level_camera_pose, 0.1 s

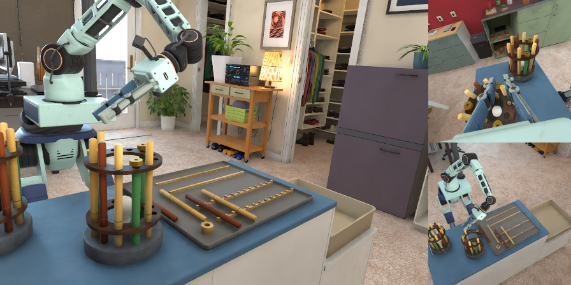R -234 127 683, -60 57 -55, -68 -1 73, 22. Base. Camera 1131, 2 25 97, 100 -7 0
R442532421440557445432499573022 B500500500

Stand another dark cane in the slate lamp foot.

R441528421439557445432499574022
